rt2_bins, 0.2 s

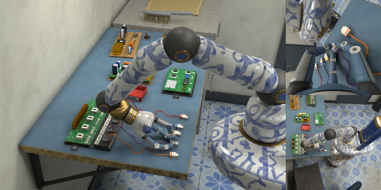R 354 72 21, -83 -8 -55, 54 5 -84, 15, tips 0 -12 147, 15 7 148, -15 7 148. Base. Camera 234 990 830, 19 -80 -56, -97 -23 1

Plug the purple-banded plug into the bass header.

0 128 128 133 128 128 128 254 128 128 128 126 127 128 130 127 128 128 128 128
